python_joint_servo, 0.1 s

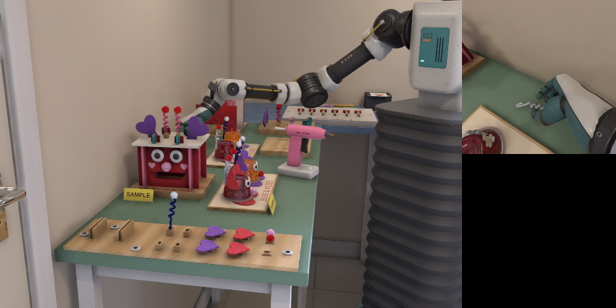R joints 21 45 73 51 -56 35, 545 -533 29, 24 44 -86, 79 -61 -9, 13, tips 15 27 124, 15 66 125, 7 44 74, -10 41 66, -22 39 59. Torso joints 360. Base. Camera 1346 811 434, -56 -78 -27, -81 58 0
arm.servo_j([0.375, 0.794, 1.276, 0.890, -0.982, 0.611])
arm.gripper.move(0.013)
arm.move_thumb(0.015, 0.027, 0.124)
arm.move_index(0.015, 0.066, 0.125)
arm.move_middle(0.007, 0.044, 0.074)
arm.move_ring(-0.010, 0.041, 0.066)
arm.move_little(-0.022, 0.039, 0.059)
torso.move(0.360)
base.move(0.000, 0.000, 0.000)

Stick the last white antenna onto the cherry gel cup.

arm.servo_j([0.373, 0.829, 1.332, 0.900, -1.022, 0.654])
arm.move_index(0.015, 0.067, 0.125)
arm.move_middle(0.007, 0.044, 0.075)
arm.move_ring(-0.010, 0.041, 0.065)
